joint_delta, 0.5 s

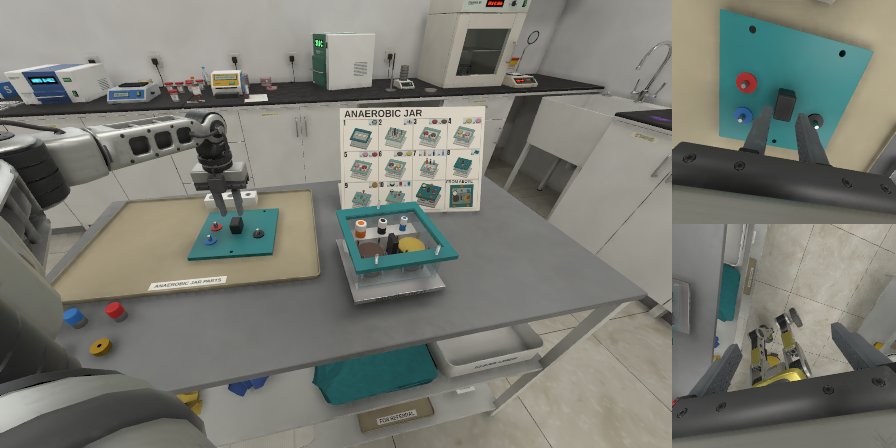R joints 140 57 -101 108 -53 110 -107, 330 -249 360, 0 0 -100, -29 -96 0, 110. L joints 89 74 -94 71 -89 84 33, 438 537 80, 0 1 -100, 58 -81 0, 30. Torso joints 417. Base. Camera 114 43 452, 68 39 -62, 50 -86 0

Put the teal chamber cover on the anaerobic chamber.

L451485491480511447494516 B500500500
